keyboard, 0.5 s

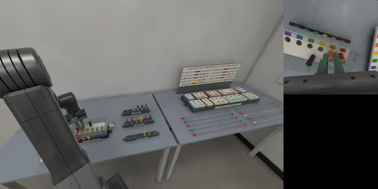R -403 581 471, 0 100 0, -82 0 -57, 13. Base. Camera 691, 0 56 83, 100 0 0

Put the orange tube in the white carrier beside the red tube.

> f5 z10
